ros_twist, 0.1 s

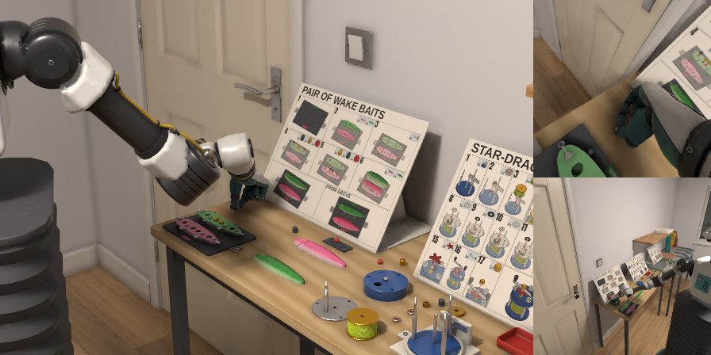R 437 -568 6, 12 15 -98, 78 -63 0, 1, tips 18 35 106, 19 57 108, 6 44 66, -10 41 59, -21 40 53. Base. Camera -1388 -240 837, 91 -20 -38, -22 -98 -2

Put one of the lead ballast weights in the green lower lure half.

twist: {linear: {x: -0.003, y: -0.002, z: 0.010}, angular: {x: -0.55, y: 0.48, z: 0.00}}
gripper: {position: 0.000}
thumb: {thumb_x: 0.000, thumb_y: 0.000, thumb_z: 0.000}
index: {index_x: 0.000, index_y: 0.000, index_z: 0.000}
middle: {middle_x: 0.000, middle_y: 0.000, middle_z: 0.000}
ring: {ring_x: 0.000, ring_y: 0.000, ring_z: 0.000}
little: {little_x: 0.000, little_y: 0.000, little_z: 0.000}
cmd_vel: {linear: {x: 0.000, y: 0.000}, angular: {z: 0.00}}
